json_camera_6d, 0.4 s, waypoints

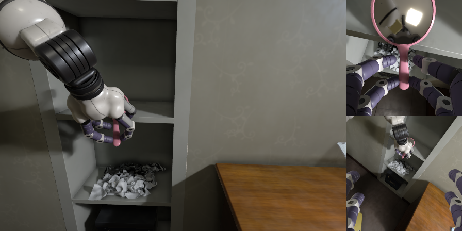R 10 -62 -7, -31 20 93, 80 -47 37, 202, tips 29 -117 235, 29 116 235, -29 116 235, -29 -116 235. L -216 57 646, 2 54 84, 99 -15 8, 37, tips 30 31 234, 29 -31 234, -29 -24 235, -29 23 235. Camera 1165, 3 -95 -31
{"right": {"position": [0.010, -0.062, -0.007], "rotation": [-0.508, -0.861, 0.021, 0.805, -0.465, 0.369], "gripper": 0.202, "thumb": [0.029, -0.117, 0.235], "index": [0.029, 0.116, 0.235], "middle": [-0.029, 0.116, 0.235], "ring": [-0.029, -0.116, 0.235]}, "left": {"position": [-0.216, 0.057, 0.646], "rotation": [-0.171, -0.830, 0.531, 0.985, -0.153, 0.078], "gripper": 0.037, "thumb": [0.030, 0.031, 0.234], "index": [0.029, -0.031, 0.234], "middle": [-0.029, -0.024, 0.235], "ring": [-0.029, 0.023, 0.235]}}

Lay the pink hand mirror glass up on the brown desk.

{"right": {"position": [0.010, -0.062, -0.006], "rotation": [-0.508, -0.861, 0.022, 0.805, -0.465, 0.369], "gripper": 0.202, "thumb": [0.029, -0.117, 0.235], "index": [0.029, 0.116, 0.235], "middle": [-0.029, 0.116, 0.235], "ring": [-0.029, -0.116, 0.235]}, "left": {"position": [-0.216, 0.057, 0.646], "rotation": [-0.175, -0.827, 0.534, 0.984, -0.160, 0.076], "gripper": 0.002, "thumb": [0.030, 0.015, 0.234], "index": [0.029, -0.017, 0.233], "middle": [-0.029, -0.015, 0.232], "ring": [-0.029, 0.014, 0.233]}}
